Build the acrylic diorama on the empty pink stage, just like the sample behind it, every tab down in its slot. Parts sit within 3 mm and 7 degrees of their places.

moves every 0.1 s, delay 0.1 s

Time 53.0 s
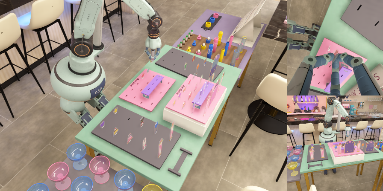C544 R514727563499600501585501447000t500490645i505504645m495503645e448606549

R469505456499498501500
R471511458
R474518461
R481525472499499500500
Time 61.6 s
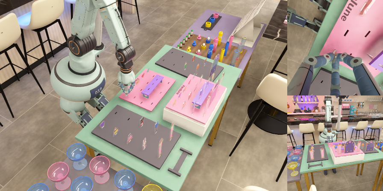C544 R481744512499600501586501450000t500490646i505504646m495504645e446607539

hold
R500500500
hold
Rt500522486i474484477m526484477
R500501500t500508496i490494494m510494494
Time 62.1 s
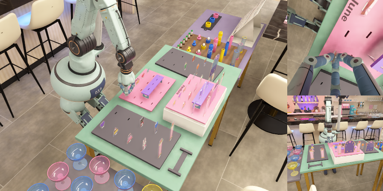C544 R481745512499600501586501450000t500490646i505504646m495504645e447607539

Rt500499500i501501500m499500500
Rt500497500i502501500m498501500
R500500500t500496500i504502500m496502500
R500494500t500490500i509505500m490505500
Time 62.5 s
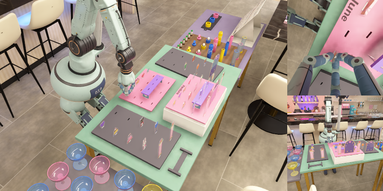C544 R481745512499600501586501450004t500487646i508505646m493505646e447608539

R500486500t500490500i509505500
R498473497t500496500m493503501
R496464492m496502501
R491464481
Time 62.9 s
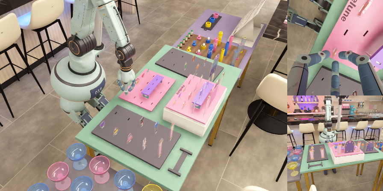C544 R481734510499600501586501450023t500479646i516510646m484510646e438604545

R485471469
R481483460m499500500
R480494456
R479502454
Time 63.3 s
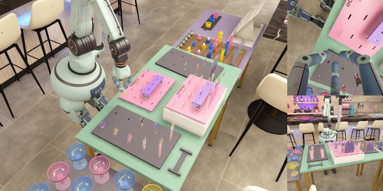C544 R474726496500600501586501450024t500479646i517510646m483510646e436604546

R478508454
R478512454499501500500
R479513455
R479513455
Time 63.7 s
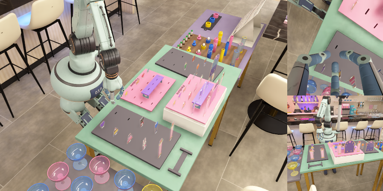C544 R464730474500600501586501449024t500479646i517510646m483510646e441607533

R480514457
R483513464
R486511471
R492509481
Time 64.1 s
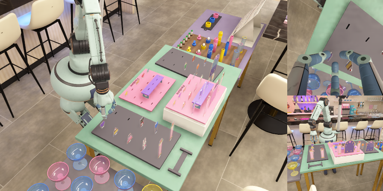C544 R457735458500600501586501449024t500479646i517510646m482510646e443613520

R496507489
R498504495
hold
R500500500499500500500
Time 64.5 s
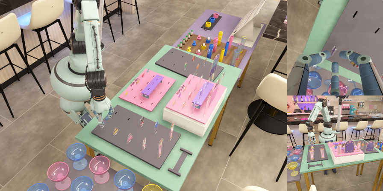C544 R456737455500600501586501449024t500479646i517510646m482510646e443614517

hold
hold
R500509500t500505500i497497500m504498500
R500518500
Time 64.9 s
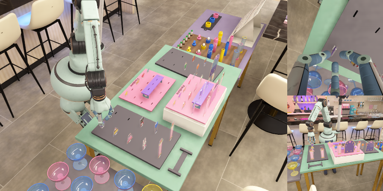C544 R456737455500600500586500449024t500480646i517510646m483510646e443615516

R500518500t500505500i496497500m504498500
R500514501t500505500i496498500m504497500
R499508501t500504500i496498500m504497500
Rt500505500i496498500m504497500
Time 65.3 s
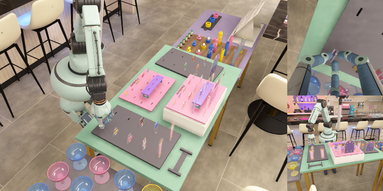C544 R456744455500600500586500449012t500487646i513507647m487507647e445617512

R499500500t500505500i496498500m505498500
Rt500499500i496497500m501500500
Ri495497500
Ri495496499
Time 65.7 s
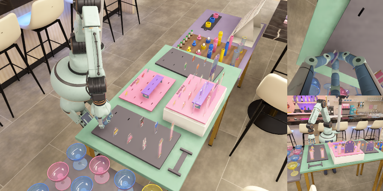C544 R455745455500600500586500449007t500488647i509506647m490506647e445617512

Rt500508496i493495495m508494495
Rt500521489i480488484m522487484
R500499500t500529481i470482470m532481471
R500494500t500530480i468480467m532481469
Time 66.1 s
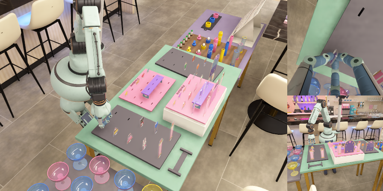C544 R455745455500600500586500449000t500490646i505504646m494504645e445617512

R501488501m532481469
R503480506
R507475514t500528480
R514477528
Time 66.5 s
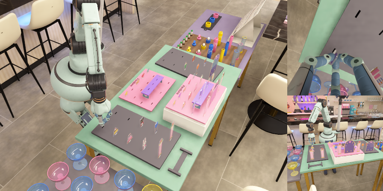C544 R456738457500600500586500449000t500491645i505504645m495505644e443613519

R520482540
R523486546
R524490548
R524493549501500500500
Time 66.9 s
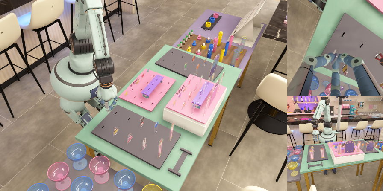C544 R465730474499600499586500449000t500491645i505504645m495505644e441607535

R525494549
R525495549
R525496550
R525498550
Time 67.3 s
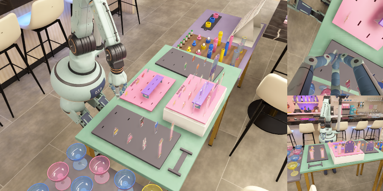C544 R476728499499600499586501449000t500491645i505504645m495505644e436604546

R526501549502499500500
R525508548
R523516544
R516524532
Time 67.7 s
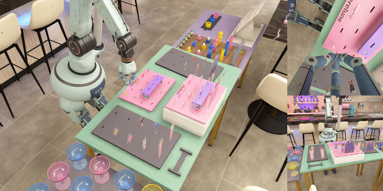C544 R485730517498600500586501450000t500491645i505504645m495505644e436604548

R510529519
R505525509
R502516503
R500508501
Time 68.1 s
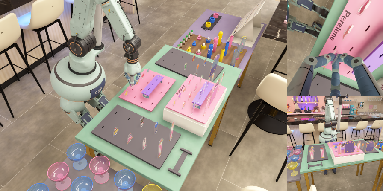C544 R489741524498600501586502450000t500491645i505504645m495505644e444606544

hold
R500500500
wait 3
R500501501
R500503501
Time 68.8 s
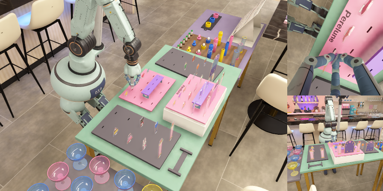C544 R489741525499600501586502450000t500491645i505504645m495505644e445606543

R500504500
R500505499
R500506500
R500507501
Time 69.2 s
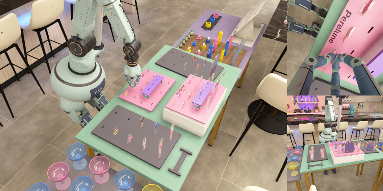C544 R489744525499600501586502450000t500491645i505504645m495505644e447607543

hold
R500501500
hold
hold
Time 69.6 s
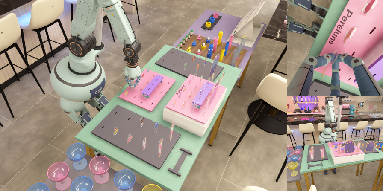C544 R489745525499600501586502450000t500491645i505505645m495505644e448607542

R500501500t500515491i482489486m518489487
Rt500499500i499500500m501500500
Rt500498500i502501500m498501500
R500500500t500496500i503502500m497502500
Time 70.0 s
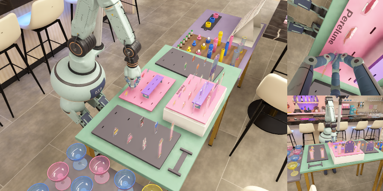C544 R489745525499600501586502450002t500489646i506505646m494505645e448607542

R500494500t500492500i509504500m492504500
R500485499t500490500i509504500m492503501
R498473493t500494500i508503500m493503501
R496466485t500499500i505502500m495502501
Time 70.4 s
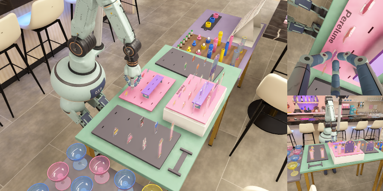C544 R489740524499600501587502450019t500480646i514509646m486509646e442605545

R494469471i503501501m497501501
R491476458
R490486452
R489493449
